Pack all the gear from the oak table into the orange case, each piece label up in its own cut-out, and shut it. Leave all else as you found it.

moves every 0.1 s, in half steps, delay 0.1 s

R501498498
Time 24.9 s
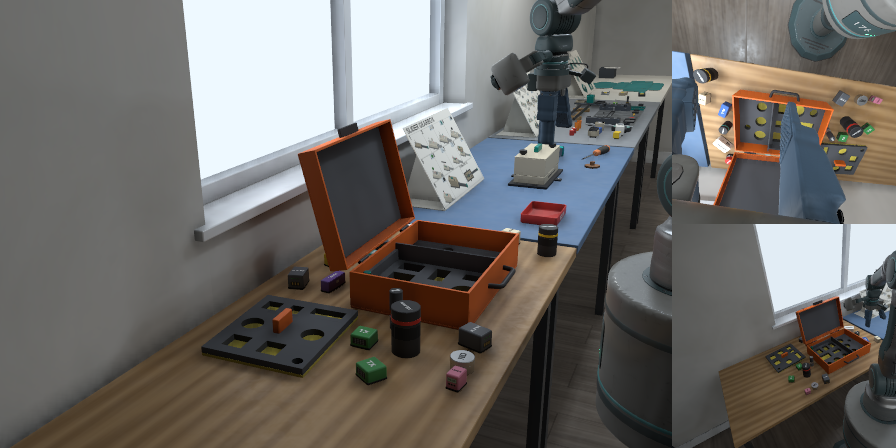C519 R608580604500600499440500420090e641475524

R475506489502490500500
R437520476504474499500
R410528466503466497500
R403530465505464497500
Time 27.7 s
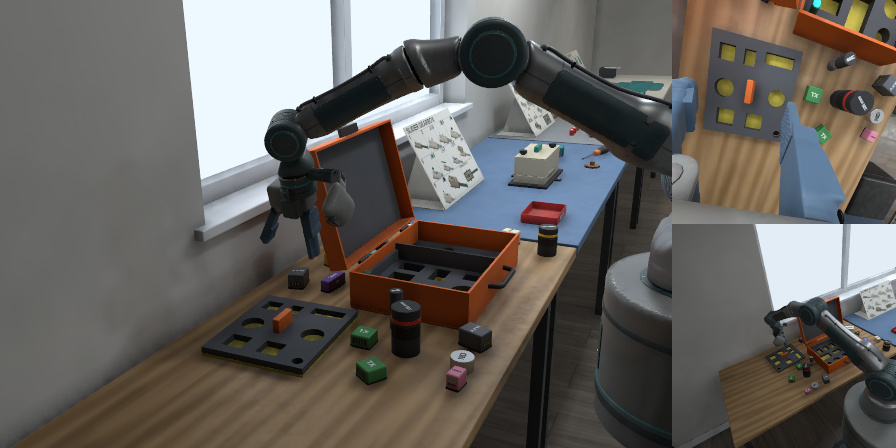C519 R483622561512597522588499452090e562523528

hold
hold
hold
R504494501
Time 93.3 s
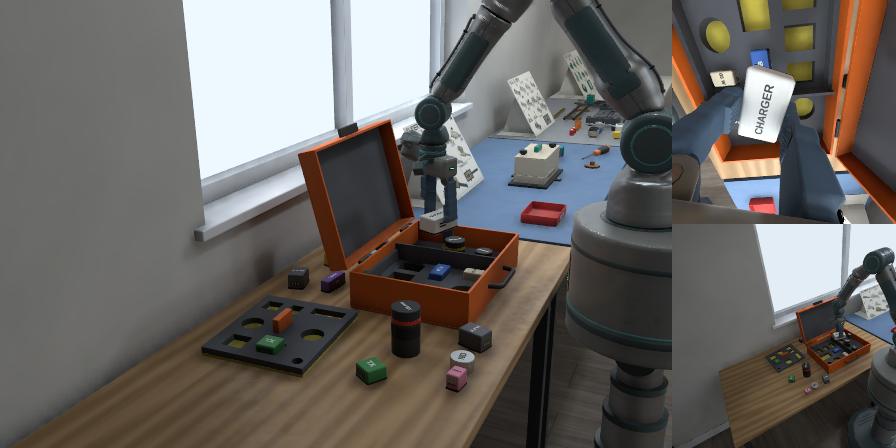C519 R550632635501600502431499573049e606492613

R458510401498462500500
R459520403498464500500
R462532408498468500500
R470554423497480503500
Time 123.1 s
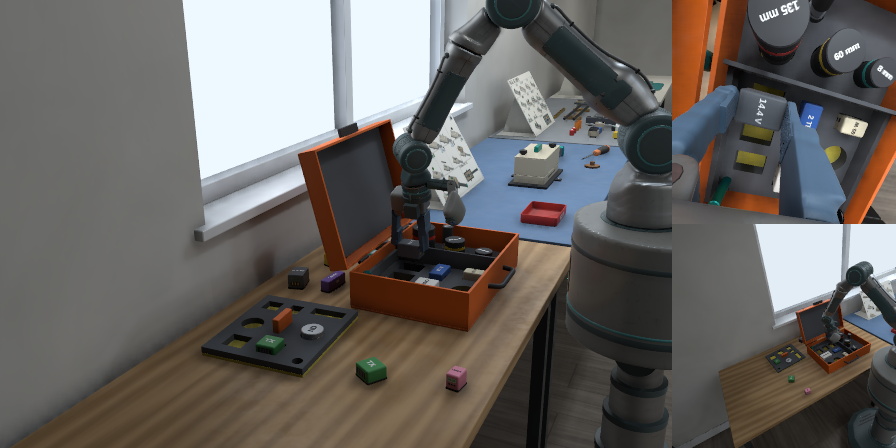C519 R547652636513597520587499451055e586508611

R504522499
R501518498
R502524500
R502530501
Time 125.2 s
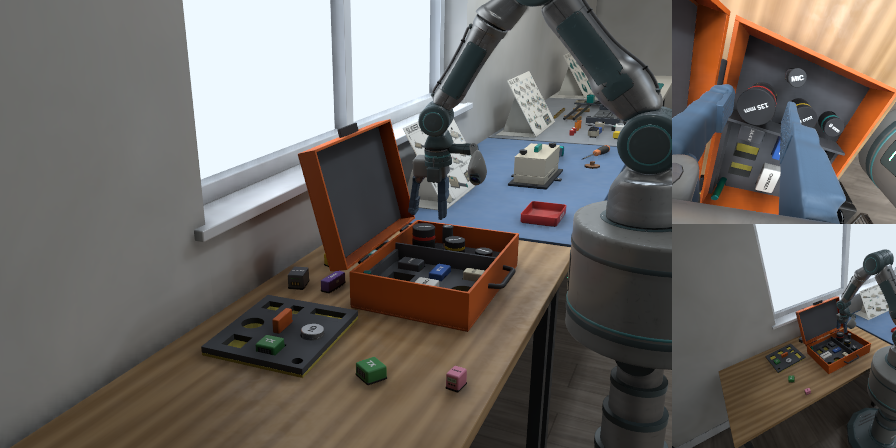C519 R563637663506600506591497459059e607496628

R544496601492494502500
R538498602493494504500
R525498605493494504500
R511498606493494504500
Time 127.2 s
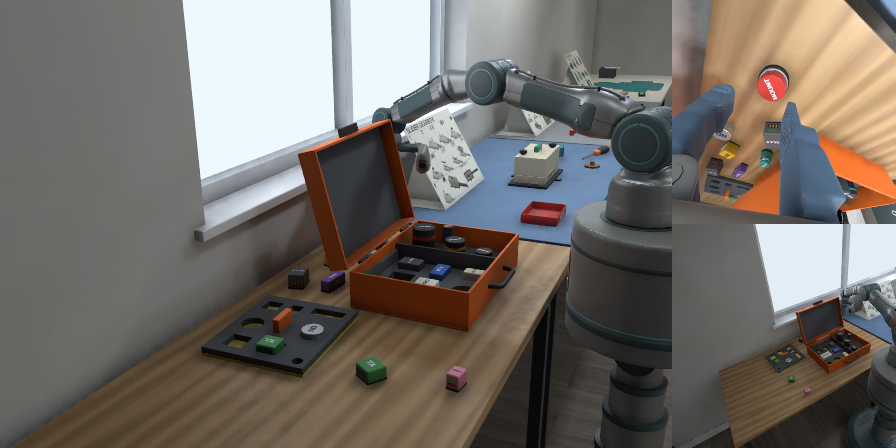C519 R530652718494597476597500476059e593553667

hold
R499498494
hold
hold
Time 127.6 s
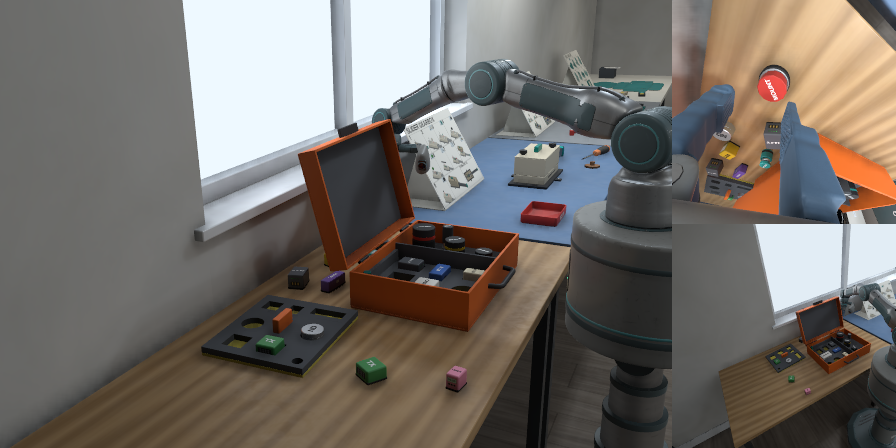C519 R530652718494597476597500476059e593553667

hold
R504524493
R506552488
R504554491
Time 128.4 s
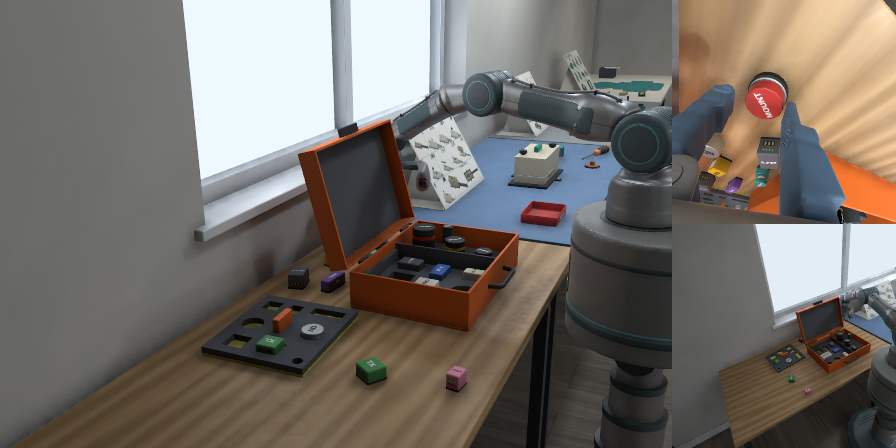C519 R530665717494597476597500476059e592561668

hold
hold
R501496498500500500460
R501496498500500500460
R501498498502500500460
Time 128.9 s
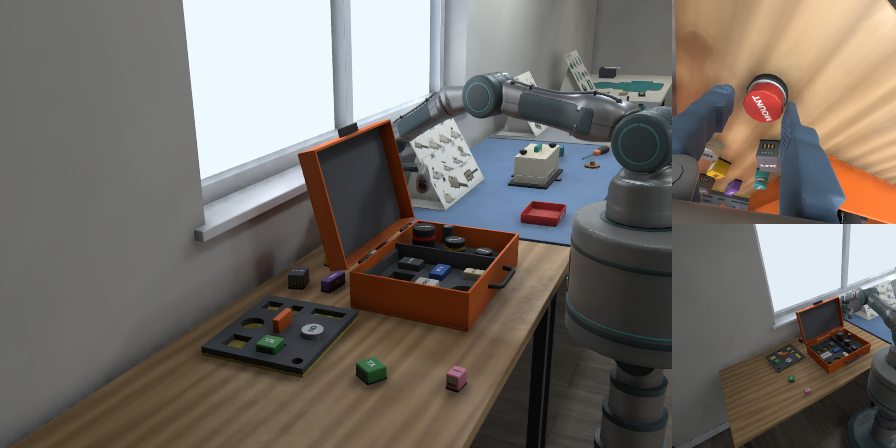C519 R530666717494597476597500476048e592561668

R501498496502500500490
R501498498500500500490
R501498498500500500490
R501498498500500500500
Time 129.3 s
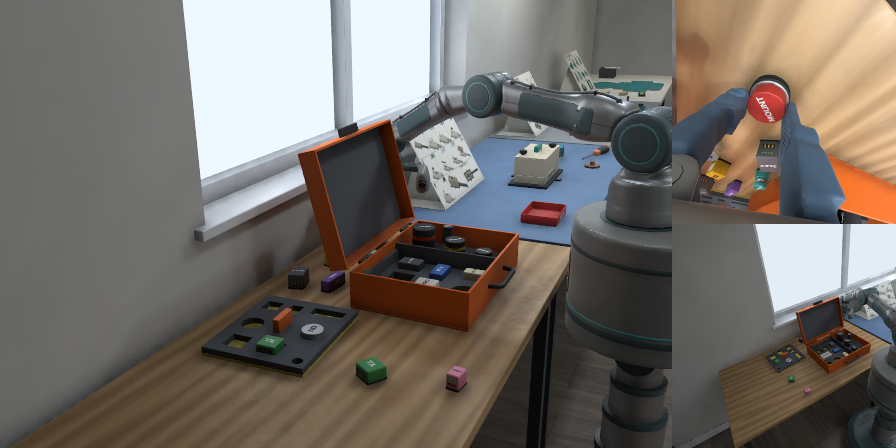C519 R530665717494597476597500476044e592561668

hold
hold
hold
hold
R505452495502496500500
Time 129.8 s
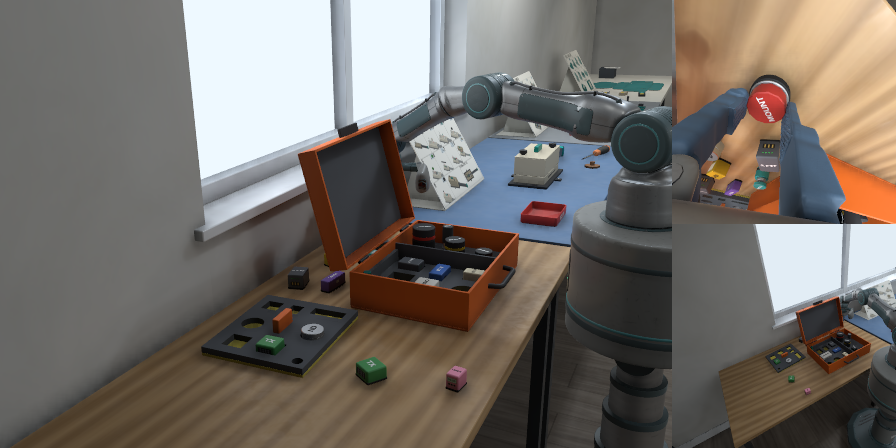C519 R530665717494597476597500476044e592562668

R509406494502490500500
R517382492502486500500
R529390485500486500500
R545402481500486500500
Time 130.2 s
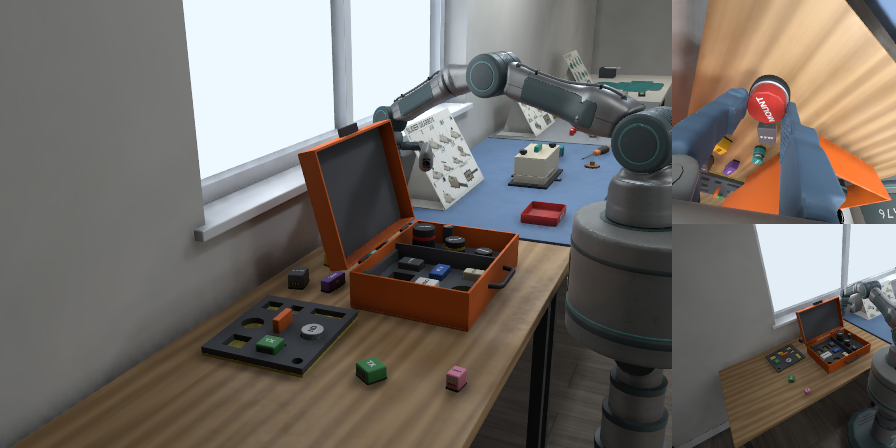C519 R534645716496597477599500485044e595543665

R563416473500484500500
R582438466500484498500
R593460460500486498500
R595480451500486498500
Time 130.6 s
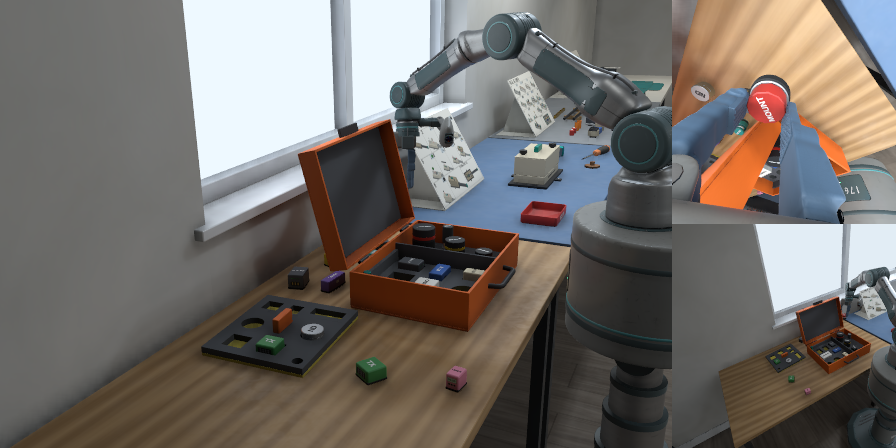C519 R550631709498597477600501496044e605521659

R590492438501484498500
R576496423501484498500
R561496410500484498500
R546498399500484498500
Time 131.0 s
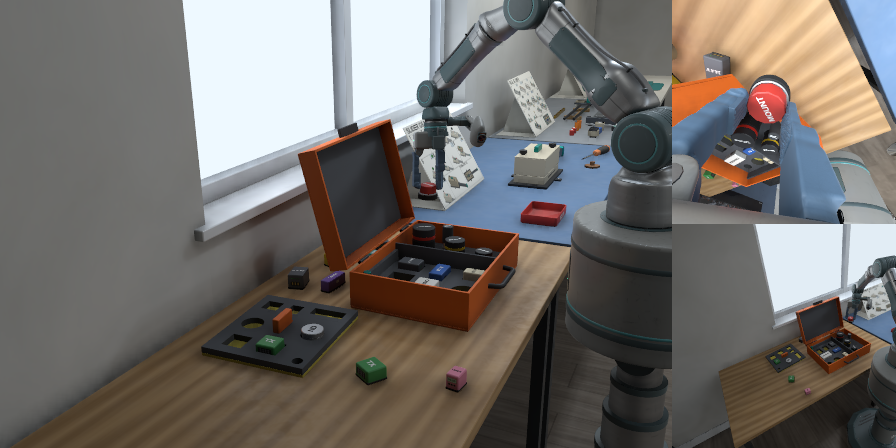C519 R567631693501598478600500508044e613506650

R535498393500486498500
R523496390500486498500
R515496390498484499500
R509498389498484499500
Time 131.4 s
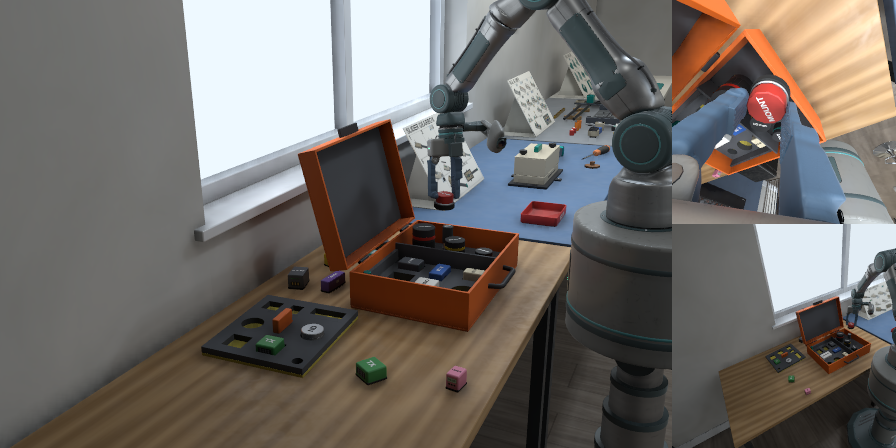C519 R572631670505598479598500519044e615496638

R505498390498486499500
R503498390498486500500
R501496391498484500500
R497498390498484500500
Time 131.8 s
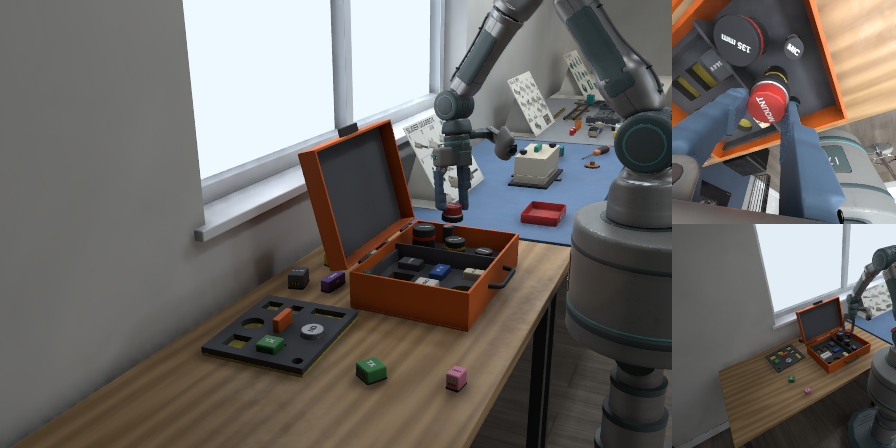C519 R573631646508598480595499530044e615491626

R495500390498486500500
R495504390496486501500
R495510390496486499500
R495520392496486499500
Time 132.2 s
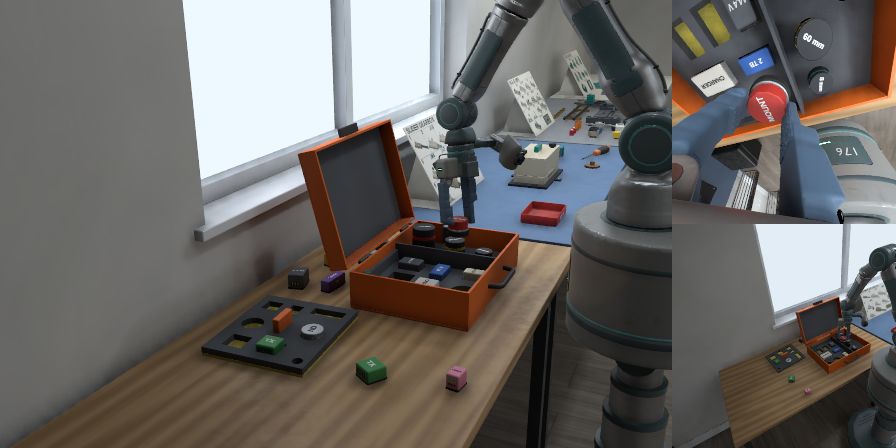C519 R572632622510597480591499541044e612489615

R495532399496484501500
R497552417496484501500
R498568439498486500500
R499546467
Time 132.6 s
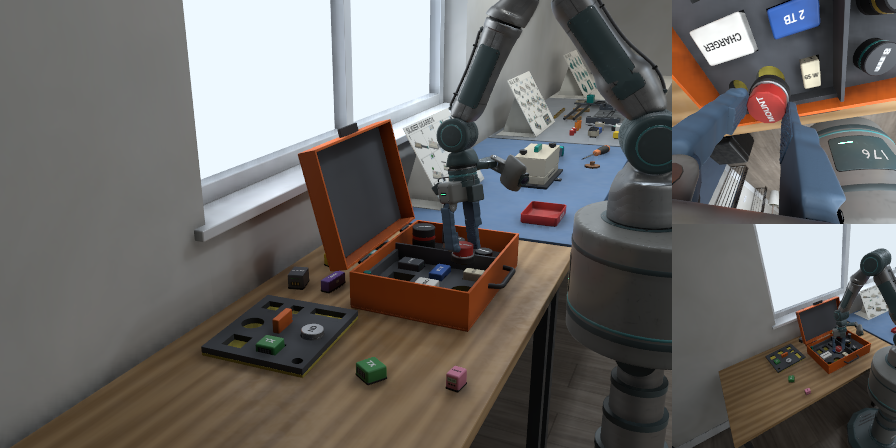C519 R571644604513597480586498551044e601494607

R502514489498498500500
hold
hold
hold
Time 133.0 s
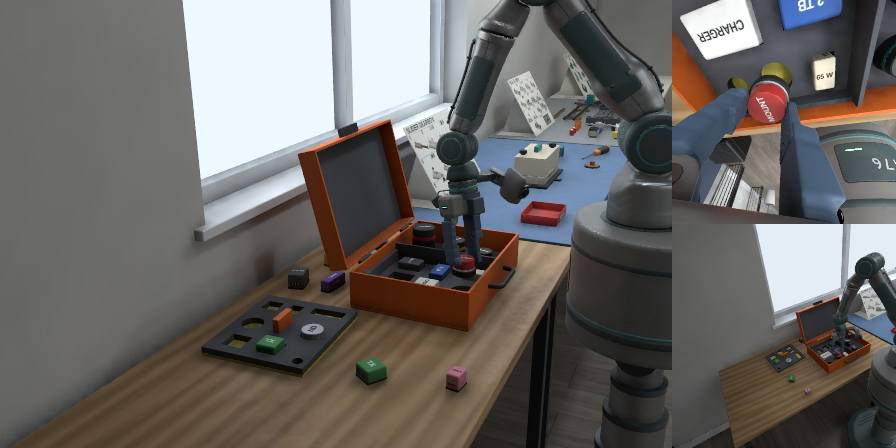C519 R571646603514597480585499552044e599495607

hold
hold
R500496502
hold
R502498501
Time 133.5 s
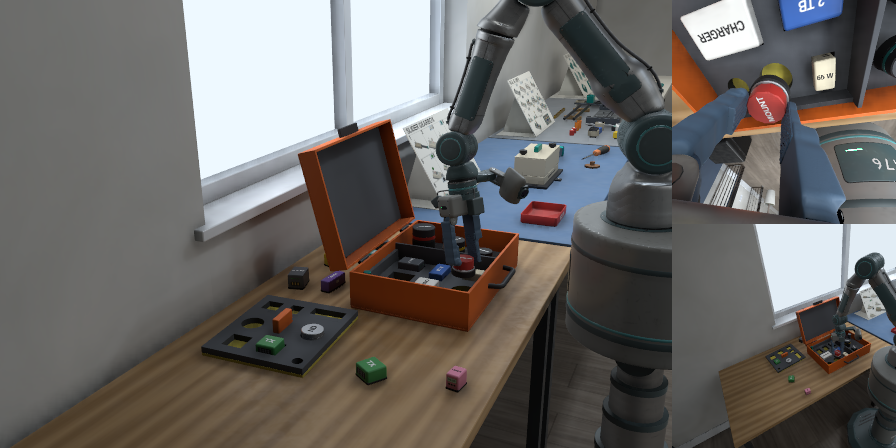C519 R571646603514597480585499552044e599495607

hold
hold
R504522501
R506546501
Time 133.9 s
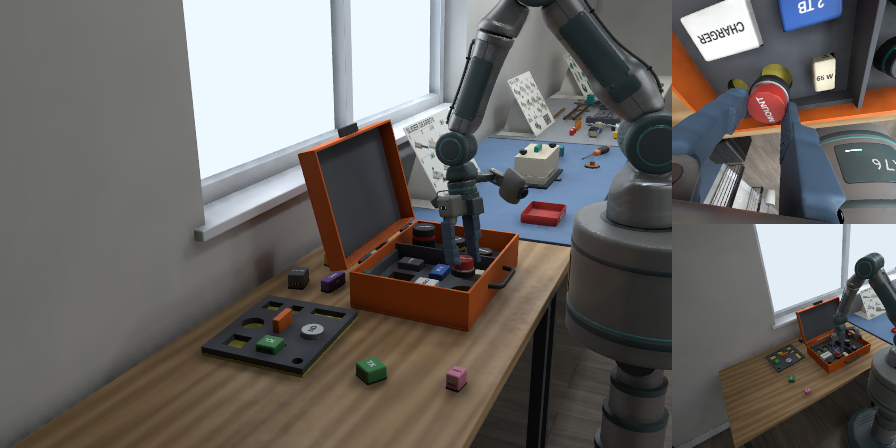C519 R571646603513597480585499552044e597497608

R504548501
R502532501
R504520499
R504518499
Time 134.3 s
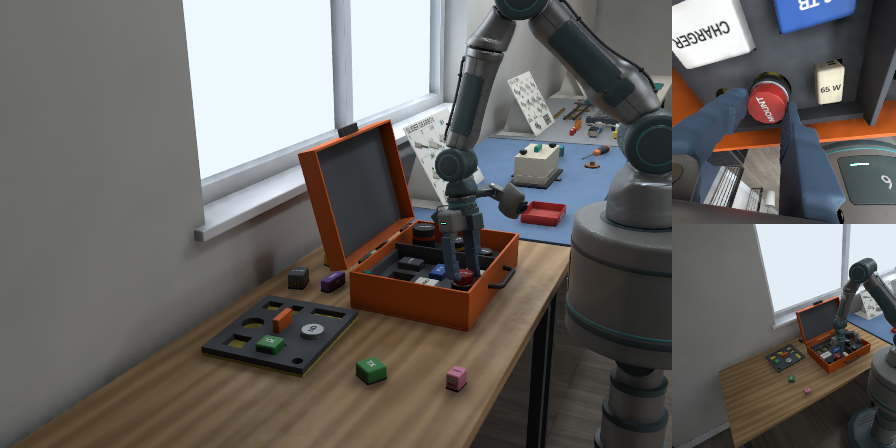C519 R571656603514597480585499552044e591503609

R504526501
R502530501
R500518502
R502502500
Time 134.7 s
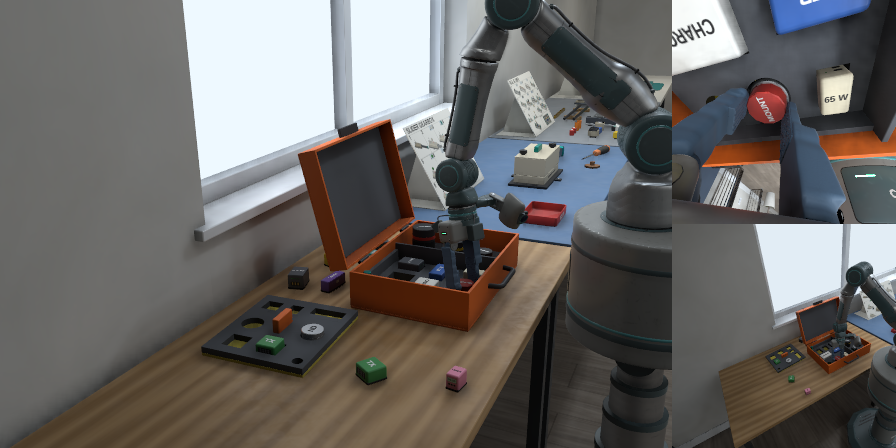C519 R571662603514597480585499552044e587507611

hold
hold
R504502499500500498510
R504502499500500500509
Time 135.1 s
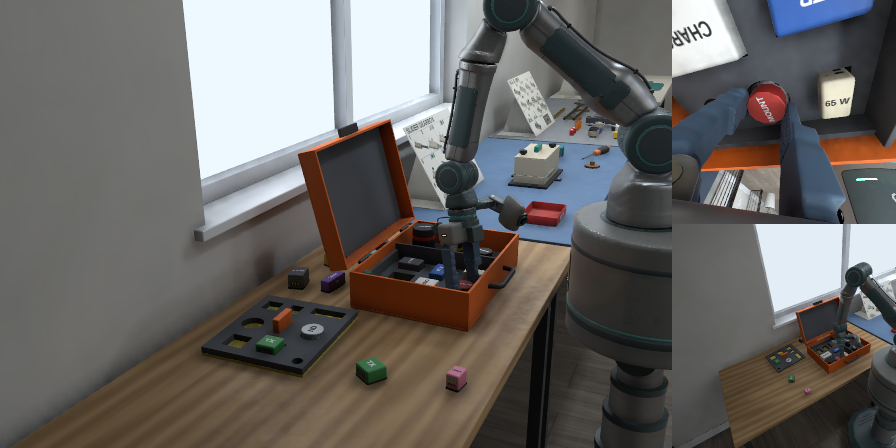C519 R571662603513597480586499552044e587507610

hold
hold
hold
hold
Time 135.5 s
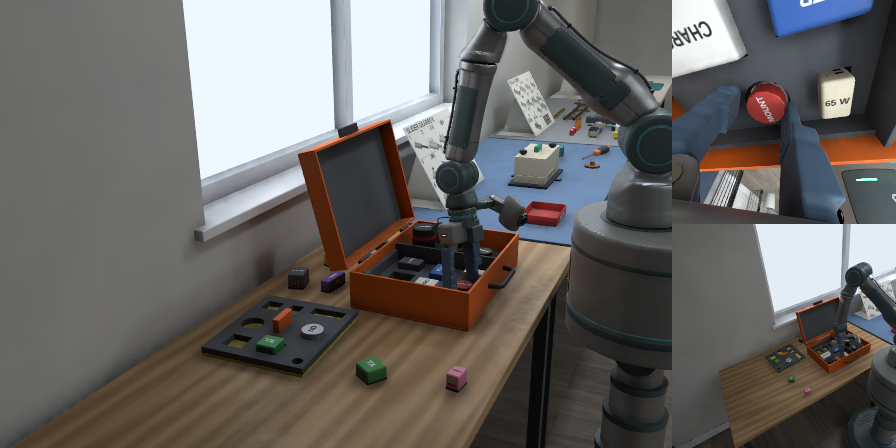C519 R571662603513597480586499552053e587507610

R504494499500500498500
R506482501
R506462501502506500500
R504440501503520497500
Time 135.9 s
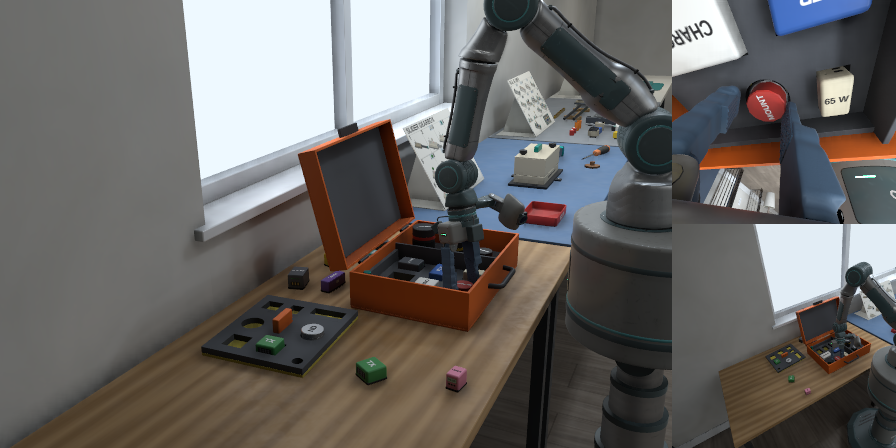C519 R572660603514597480586498551053e590504610

R504430499505530497500
R501434498507534496500
R500442490507536494496
R495450479507536494500
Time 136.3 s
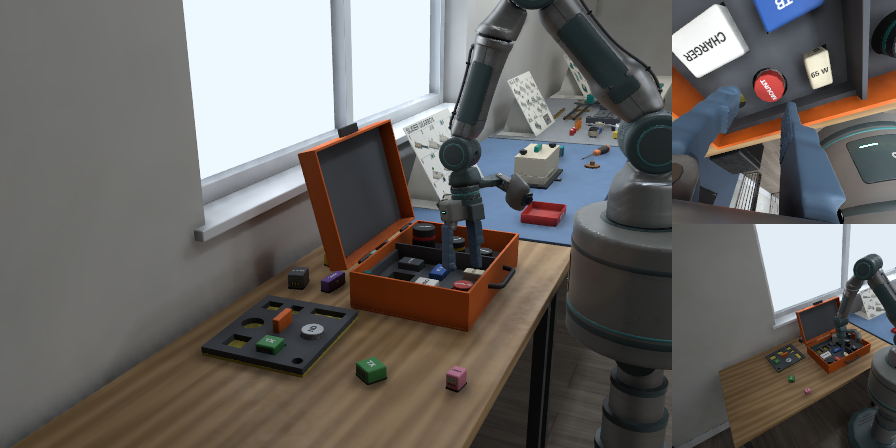C519 R572646603512598482595494530053e601494606

R491462463507536494500
R489476451505538495500
R485488446505538497500
R485494446505536497500
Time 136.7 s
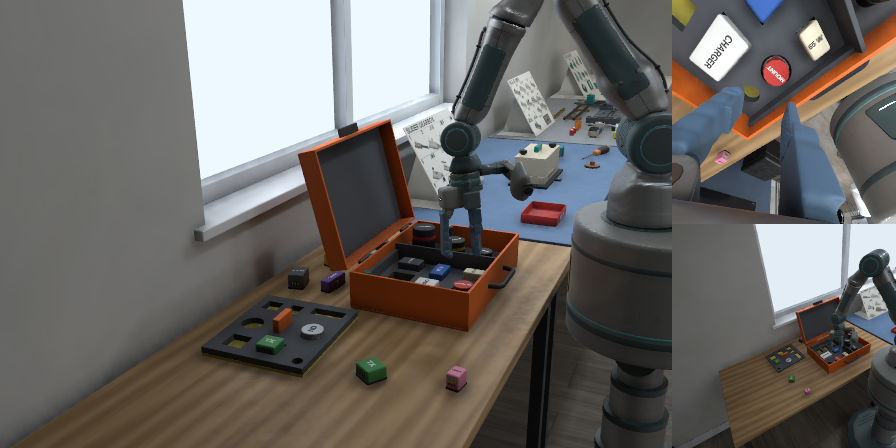C519 R569639594511598484599489502049e605490598

R485496446505536497500
R485498446505538497500
R485498444503538497500
R487496444503536497500
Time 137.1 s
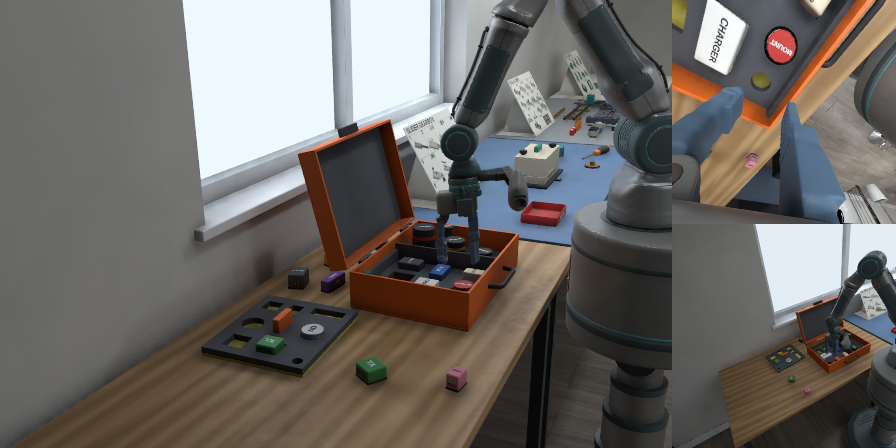C519 R565639582510599487595487473049e604491591

R487496444504536499500
R485498444504538499500
R485498446504538499500
R485498446504536499500
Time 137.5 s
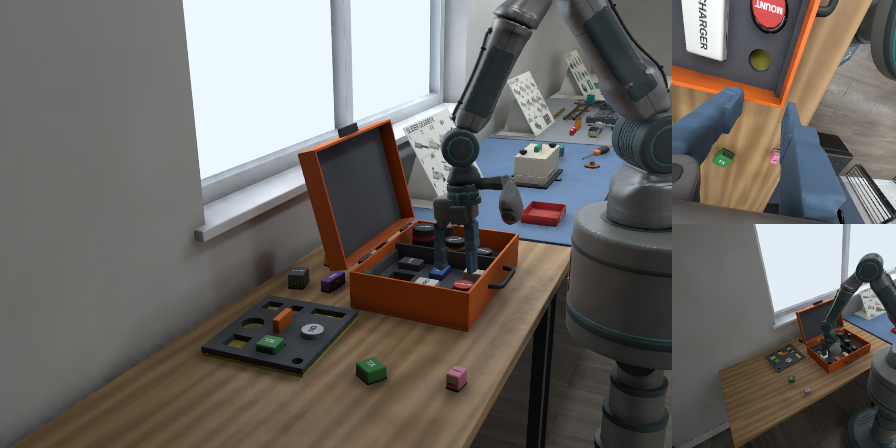C519 R562639570508599489583487447049e603492583

R485496444504536499500
R487496444503538497500
R487498445504538499500
R487498445502538500500
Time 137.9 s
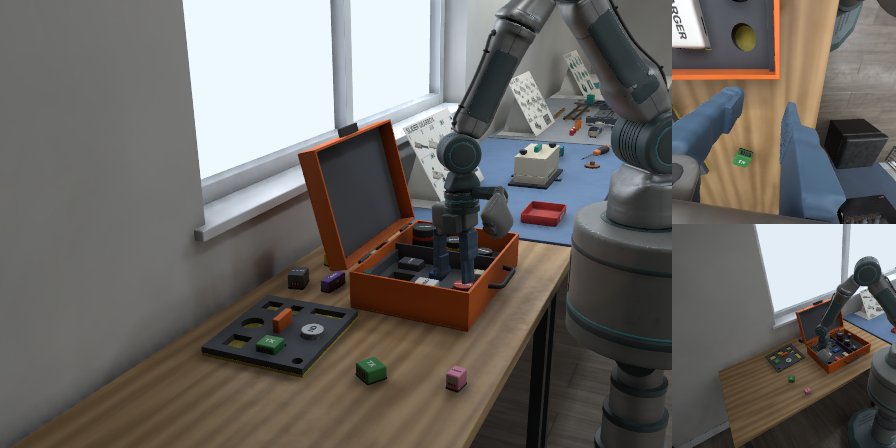C519 R558639558507599491565488425049e602494576

R485496444502538500500
R485496446504536499500
R485498446504536499500
R485498444502538501500
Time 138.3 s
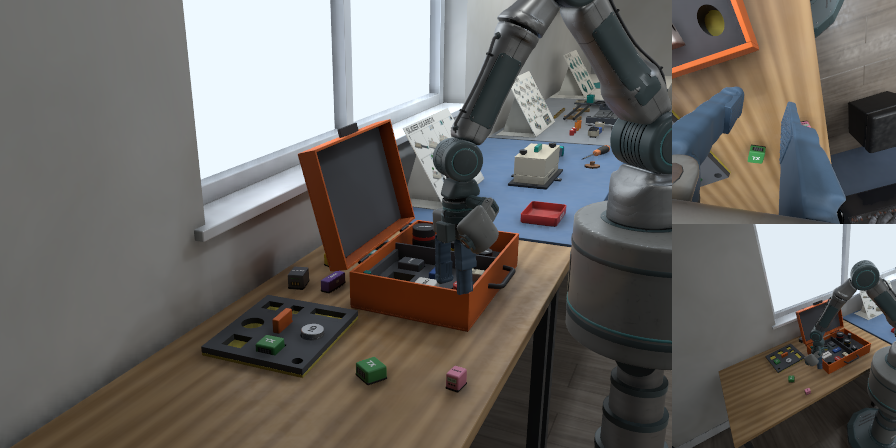C519 R554639546506600493541491409049e601496569

R485496444502538501500
R487496445502538501500
R487498445502536501500
R487498444502536500500
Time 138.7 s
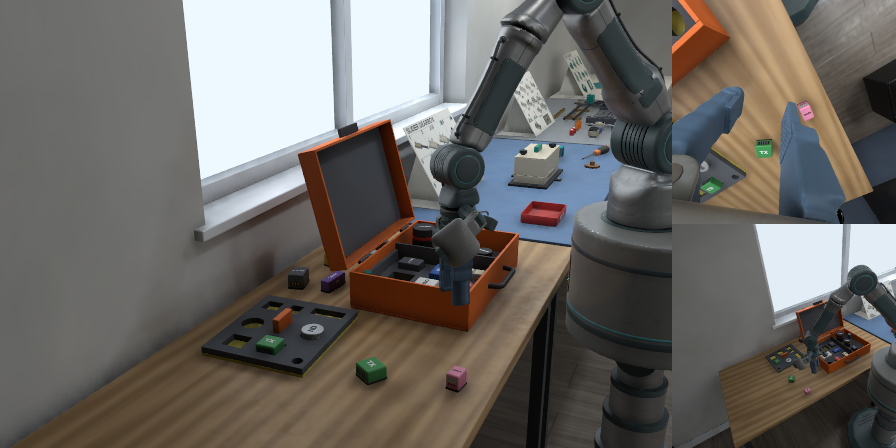C519 R550639533504600495513494401049e601499562

R485498444504538499500
R485498446502538501500
R488504447502538501500
R488510449502536501500
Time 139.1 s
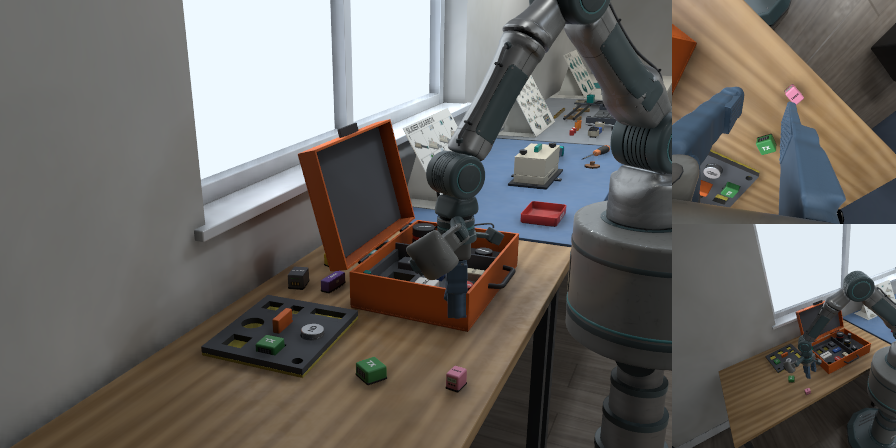C519 R547639521503600497484497401049e599504555

R488526458503536503500
R493540469503538503500
R496548482500538502500
R499552494500538502500
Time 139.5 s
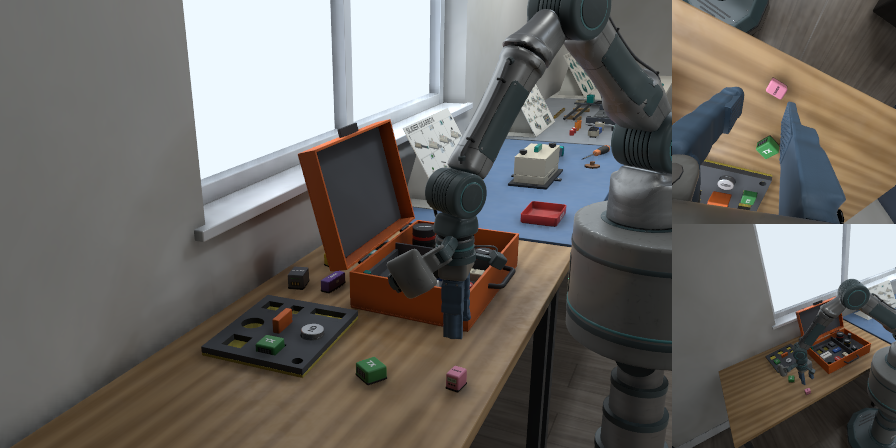C519 R544647513501600499456500410049e595511549

R502542500501528504500
R504518501500512502500
R504500501
hold
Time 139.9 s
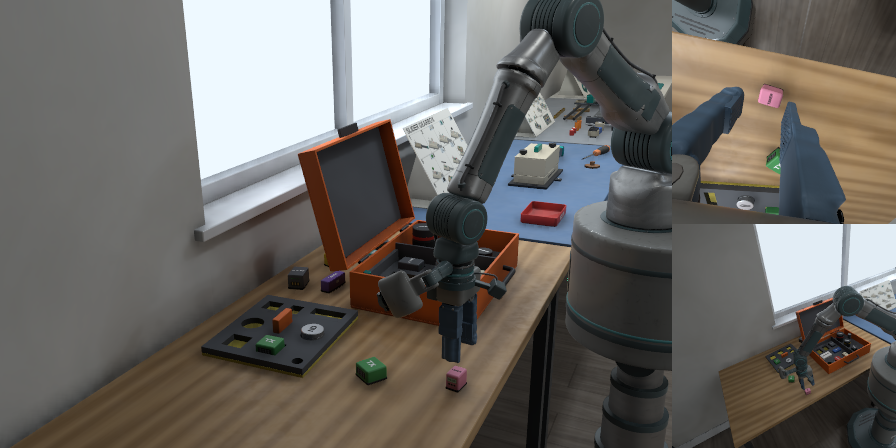C519 R544654512500600500442500419049e593514547

hold
hold
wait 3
R502526501500502502500
R501552504
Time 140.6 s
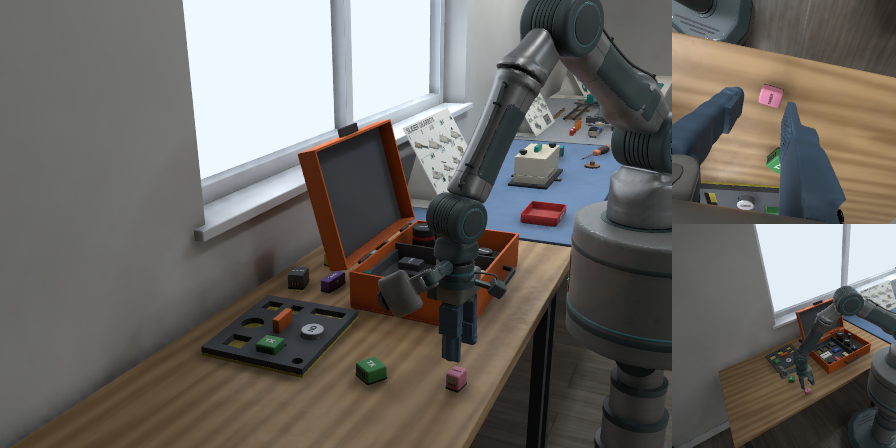C519 R544654512500600500442500419049e592516546

R501554504500502500500
R500540502
R502526501
R502516501
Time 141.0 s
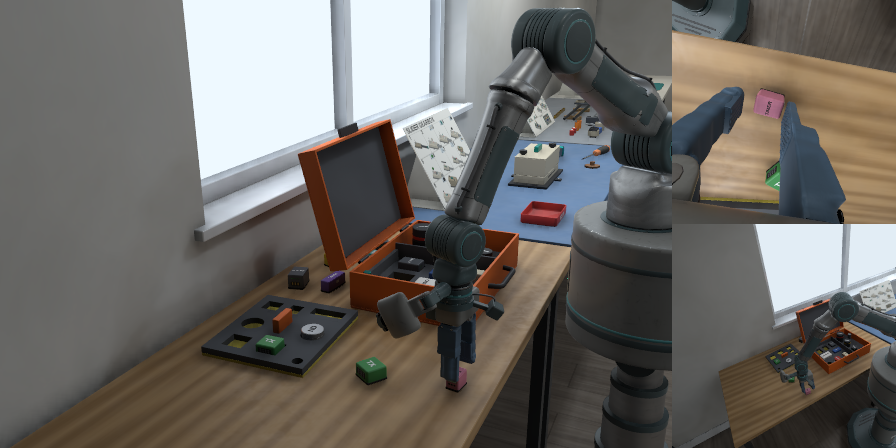C519 R544666513500600500441500419049e589523544

R502506500
hold
hold
R502498501500500500460
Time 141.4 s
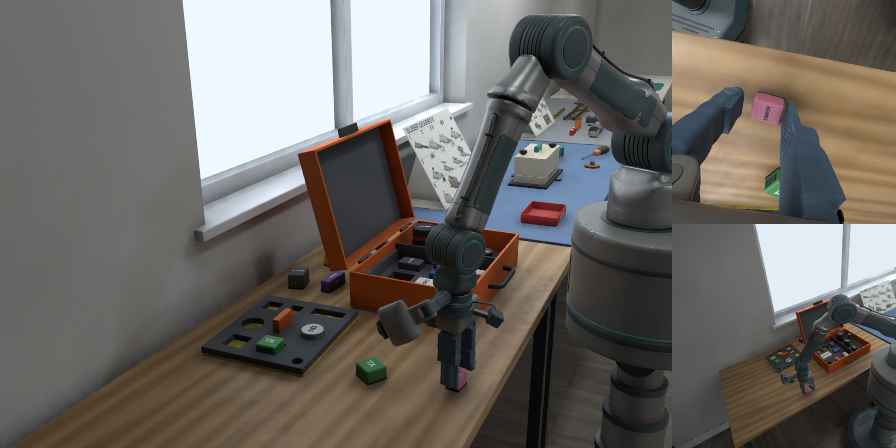C519 R544667513500600500441500419049e588523544

R502498501500500500460
R502498500500500500460
hold
R502496500500500500465
hold
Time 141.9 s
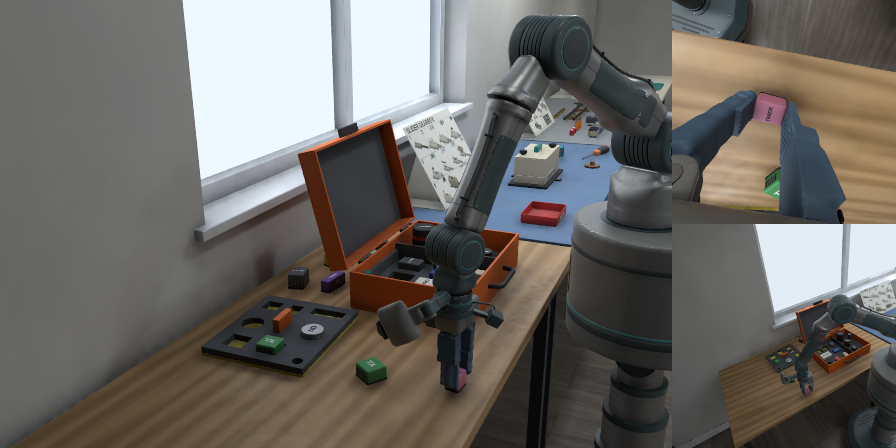C519 R544668513500600500441500419035e588524544

hold
hold
R496454507500498502500
R486412518
R468408538500496500500
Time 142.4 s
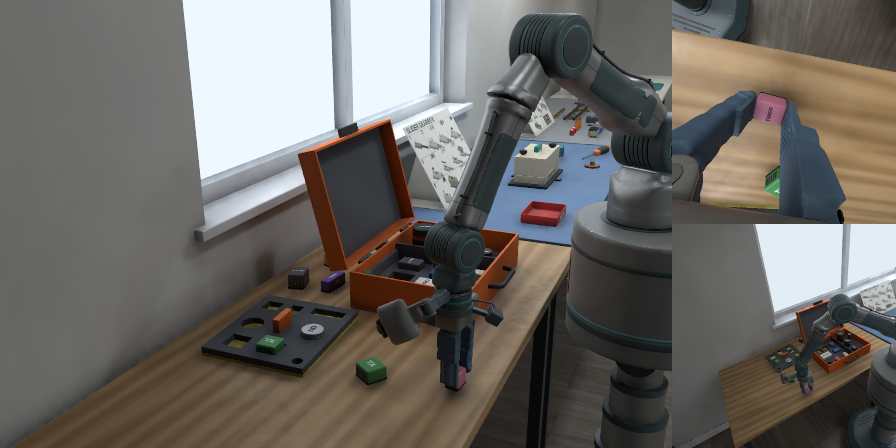C519 R542661514499600500442499419035e591517547

R450432557501494498500
R434454569501494498500
R429468572500496500500
R429480576500496502500
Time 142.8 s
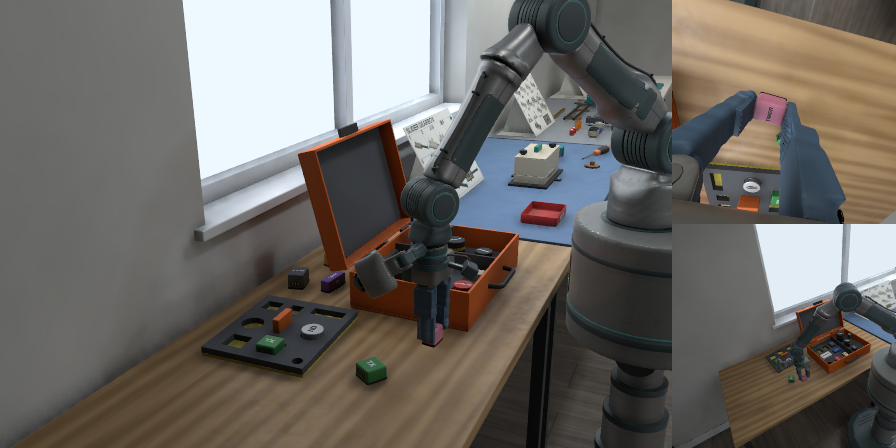C519 R530648527501600500445500417035e588514558

R428486577502494501500
R426492577
R426496577500496502500
R428496577500494502500
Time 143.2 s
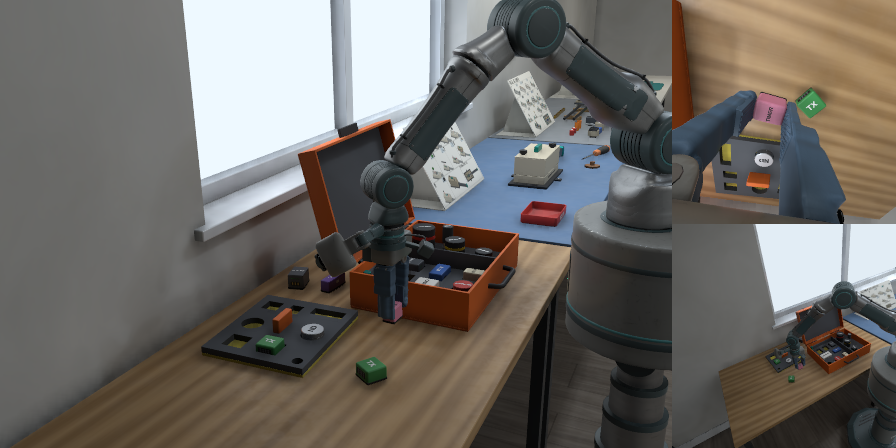C519 R513646543501600500448500415035e580518567

R428496577500494502500
R428496577500496502500
R428496577500496502500
R428496577500494502500
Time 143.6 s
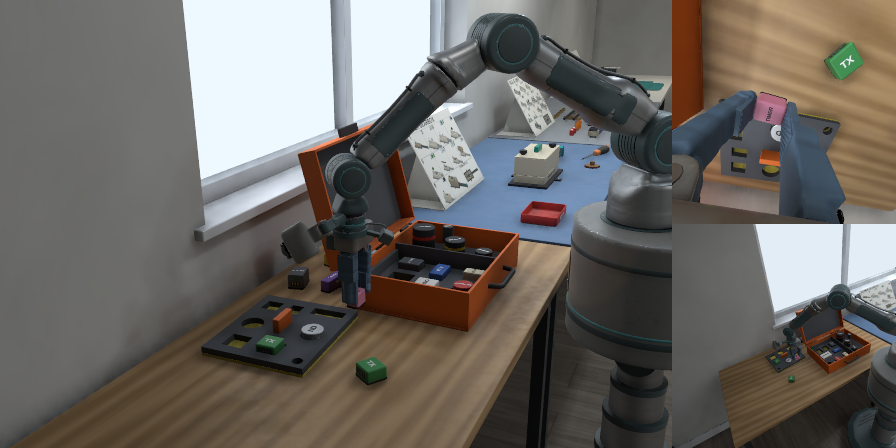C519 R497646560501600500451500413035e572527577

R426498577
R426500577500496502500
R428502577502494501500
R429508574502494501500
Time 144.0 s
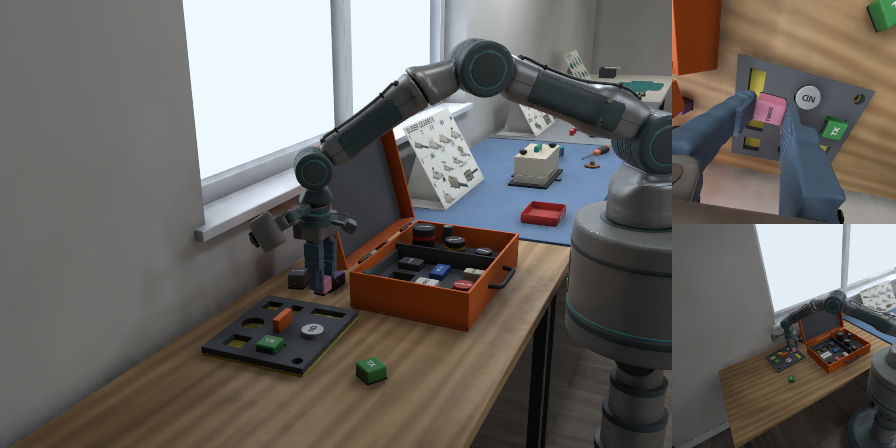C519 R480646577501600500455500411035e564541586

R434512569500496502500
R461510542
R491502514
hold
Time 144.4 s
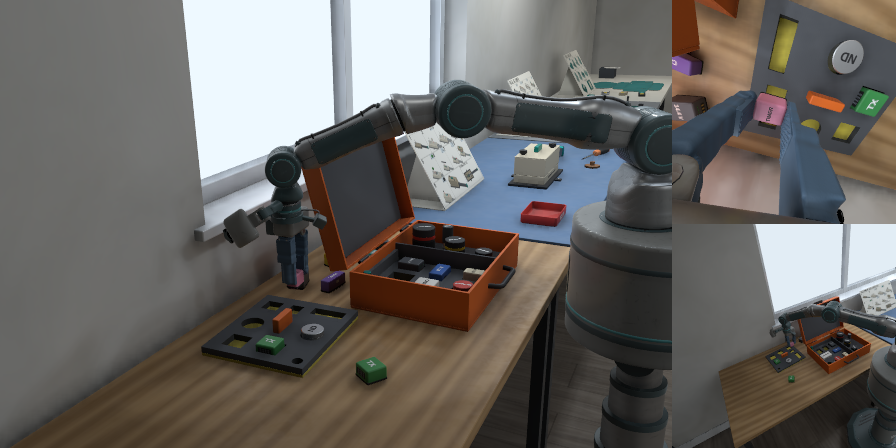C519 R468649589501600500457500410035e560556591

hold
hold
hold
hold
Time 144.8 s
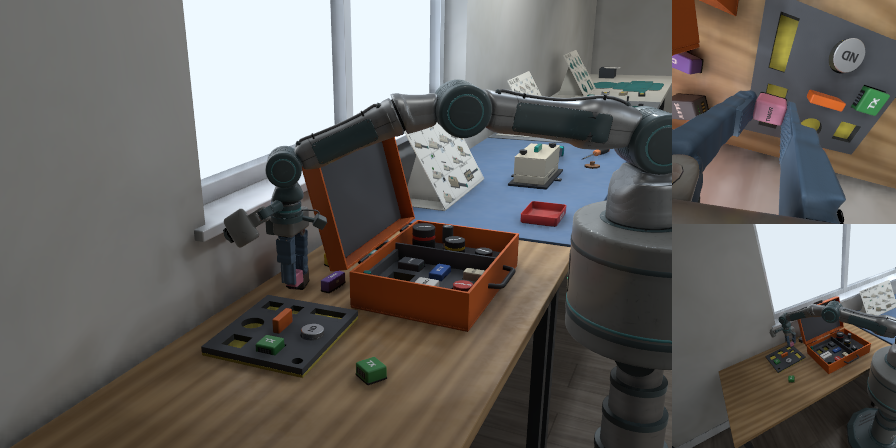C519 R468649589500600500457500410035e560556591

hold
hold
R502532500
R500564500
R502564500
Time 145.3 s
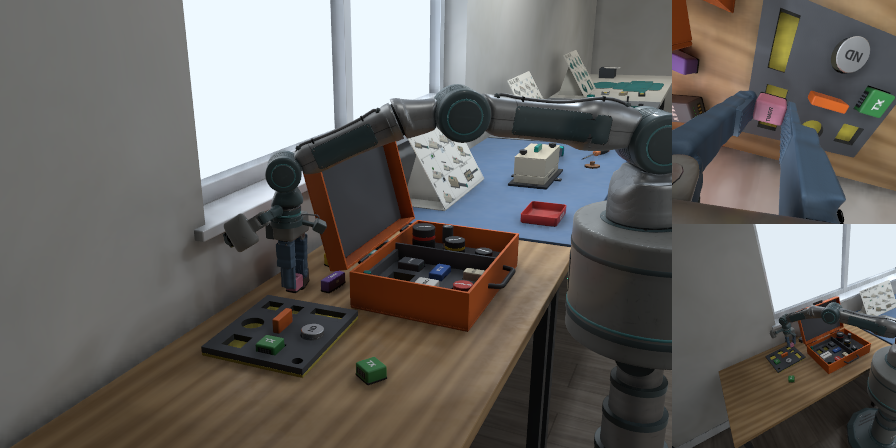C519 R468656588501600500457500410035e559562591

R502536500
R504520499
R506518499
R504518501
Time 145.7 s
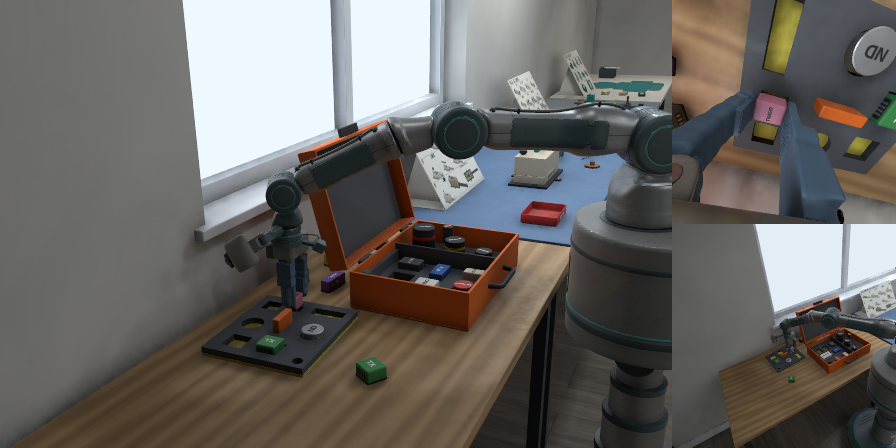C519 R468663588500600500457500410035e558567590

R504516501
R504510501
hold
hold
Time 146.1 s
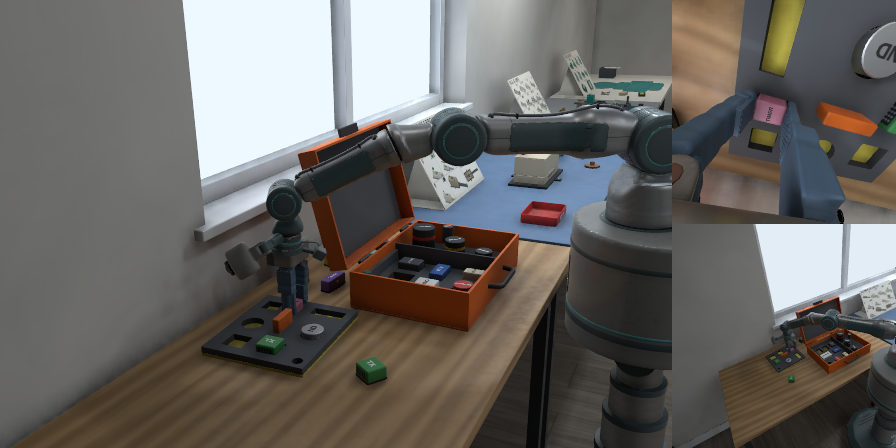C519 R468666588500600500457500410035e558570590

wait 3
R506494501
hold
R506494501
hold
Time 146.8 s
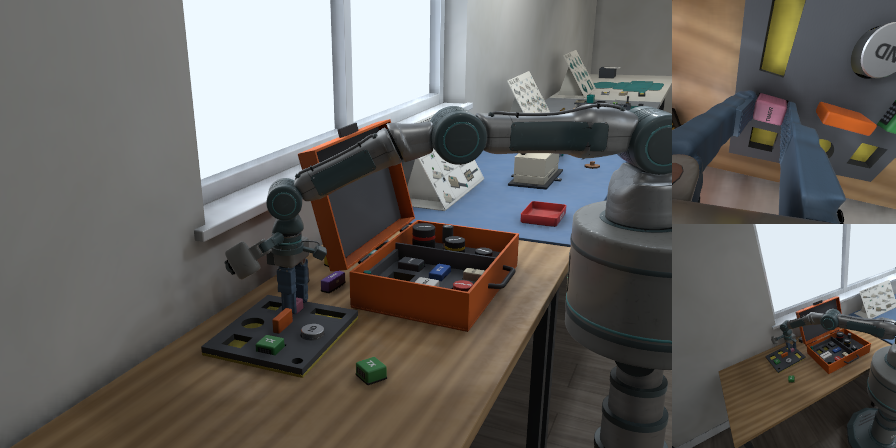C519 R468666588500600500457500410035e558569590

hold
R506496501500500500510
R506496501500500500508
hold
hold
